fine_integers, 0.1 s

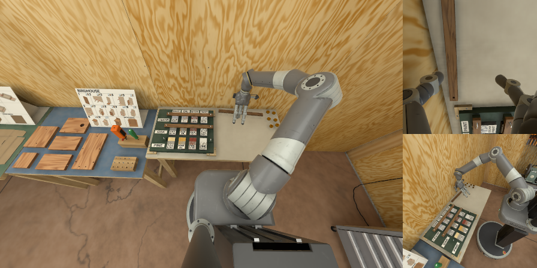R 671 -110 95, 0 0 -100, -99 12 0, 100, tips 0 -62 176, 30 124 157, 0 61 178, -30 124 157. Base. Camera 7 157 879, 50 1 -87, 1 -100 0
67068,-10974,9549,-20774,23534,69,9993,0,-6229,17558,3034,12442,15687,0,6094,17828,-3034,12444,15677,0,0,0

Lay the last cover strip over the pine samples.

68140,-14518,7714,-20606,23732,30,10043,0,-6269,17554,3034,12404,15724,0,6086,17760,-3034,12434,15690,-1,0,-3
